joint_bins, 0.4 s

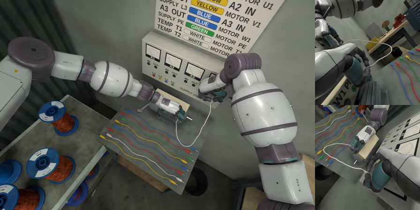R joints 100 34 -69 77 80 -86 -55, 844 -184 295, 23 -42 -88, 2 90 -43, 0, tips 26 45 133, 30 69 135, 9 55 80. L joints 110 28 -124 83 33 29 41, 760 -83 137, 20 -56 -80, -2 82 -58, 0, tips 27 -45 133, 32 -69 135, 9 -55 79. Torso joints 504. Base. Camera 336 -116 879, 49 20 -85, 49 -87 8

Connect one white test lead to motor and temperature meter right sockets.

128 127 128 126 127 130 126 1 128 129 128 128 127 127 128 128 127 127 127 129 125 128 130 128 0 128 127 128 128 129 127 128 128 127 128 128 128 128
